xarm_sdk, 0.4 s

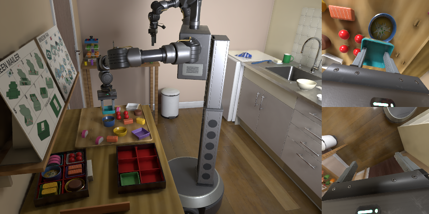R 364 -484 348, 0 0 -100, 0 100 0, 110. L 542 256 82, 0 0 -100, 93 37 0, 50. Base. Camera 79 1567 753, 9 -90 -43, -99 -11 2
right.set_servo_cartesian([364.3, -483.5, 347.8, 179.9, 0.0, -180.0])
right.set_gripper_position(850)
left.set_servo_cartesian([542.1, 256.1, 82.2, 179.8, 0.3, 111.8])
left.set_gripper_position(384)
base.move(0.0, 0.0, 0.0)

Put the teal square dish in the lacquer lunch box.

right.set_servo_cartesian([364.6, -482.9, 348.1, 180.0, 0.0, -180.0])
left.set_servo_cartesian([490.0, 347.3, 88.5, 179.9, 0.2, 110.6])
left.set_gripper_position(408)
